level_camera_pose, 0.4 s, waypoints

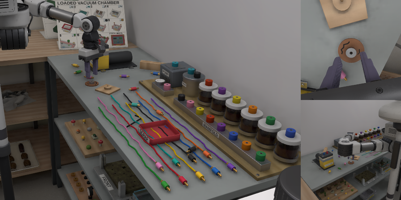R -235 628 1648, 1 100 -1, -58 0 -82, 36. Base. Camera 680, 2 41 91, 100 -5 0
R441657662501600499442500418036 B500500500

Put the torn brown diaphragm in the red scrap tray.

R441666662501600500442500418036
